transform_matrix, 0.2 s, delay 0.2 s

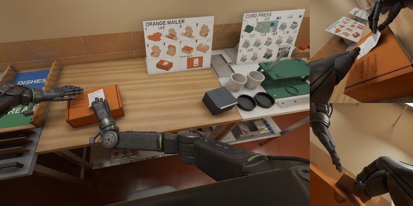R 535 185 108, 84 27 -47, 45 14 88, 0, tips 13 36 104, 20 43 105, 3 45 105, -10 38 101, -24 42 92. L 580 328 82, 10 -19 -98, -47 86 -21, 25, tips 46 -87 63, 22 -121 81, 4 -129 86, -15 -121 82, -33 -103 71. Base. Head -10 54. Camera 127 -10 623, 58 -10 -81, -17 -98 0
right matrix: -0.301 0.446 0.843 0.535 0.954 0.141 0.266 0.185 0.000 0.884 -0.468 0.108; gripper: 0.000; thumb: 0.013 0.036 0.104; index: 0.020 0.043 0.105; middle: 0.003 0.045 0.105; ring: -0.010 0.038 0.101; little: -0.024 0.042 0.092
left matrix: -0.878 -0.468 0.099 0.580 -0.478 0.858 -0.187 0.328 0.003 -0.212 -0.977 0.082; gripper: 0.025; thumb: 0.046 -0.087 0.063; index: 0.022 -0.121 0.081; middle: 0.004 -0.129 0.086; ring: -0.015 -0.121 0.082; little: -0.033 -0.103 0.071
base: 0.000 0.000 0.000
head: -0.174 0.943

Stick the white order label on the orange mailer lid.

right matrix: -0.267 0.453 0.851 0.537 0.964 0.127 0.235 0.186 -0.002 0.882 -0.470 0.114; thumb: 0.013 0.050 0.098; index: 0.017 0.033 0.100; middle: 0.004 0.038 0.102
left matrix: -0.878 -0.467 0.100 0.580 -0.478 0.858 -0.186 0.328 0.001 -0.211 -0.977 0.082; index: 0.022 -0.122 0.080; middle: 0.004 -0.128 0.086; ring: -0.015 -0.122 0.082
